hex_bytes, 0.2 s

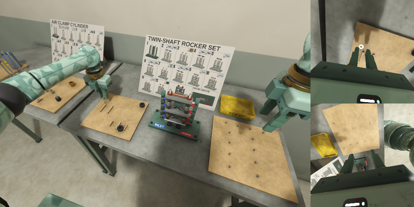R 306 297 224, 0 100 0, -35 0 -94, 50. L -258 466 495, 0 100 -1, 96 0 -26, 20. Base. Camera 522, 0 72 69, 100 0 0

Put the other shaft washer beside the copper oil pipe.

8008008008008008008B77FF7F1816800800800D0B800800800
